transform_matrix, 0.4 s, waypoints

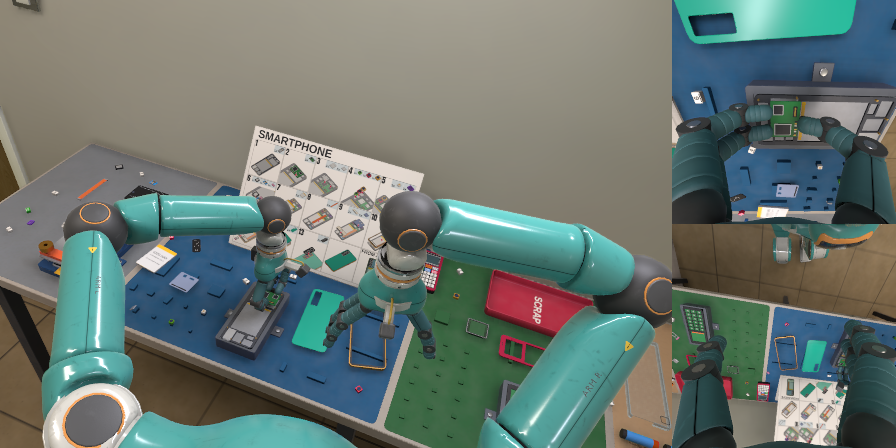R 286 -103 279, 0 0 -100, 0 100 0, 126, tips 0 -75 146, 12 74 147, -12 74 147. L 532 121 43, -1 2 -100, -97 24 1, 23, tips 0 22 130, 12 -19 130, -12 -18 131. Base. Camera -171 -46 881, 76 5 -65, 14 -99 9
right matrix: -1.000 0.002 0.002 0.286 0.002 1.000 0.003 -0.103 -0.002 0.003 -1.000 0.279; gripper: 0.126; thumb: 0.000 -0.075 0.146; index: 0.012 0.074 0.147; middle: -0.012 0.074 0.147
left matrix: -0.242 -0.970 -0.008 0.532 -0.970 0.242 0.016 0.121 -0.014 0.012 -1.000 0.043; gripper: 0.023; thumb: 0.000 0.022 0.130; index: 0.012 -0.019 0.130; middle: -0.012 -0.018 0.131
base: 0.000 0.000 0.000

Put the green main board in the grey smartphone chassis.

right matrix: -1.000 0.002 0.002 0.287 0.002 1.000 0.003 -0.103 -0.002 0.003 -1.000 0.279
left matrix: -0.234 -0.972 -0.008 0.532 -0.972 0.234 0.016 0.124 -0.014 0.012 -1.000 0.034; gripper: 0.009; thumb: 0.000 0.018 0.127; index: 0.012 -0.016 0.129; middle: -0.012 -0.016 0.130
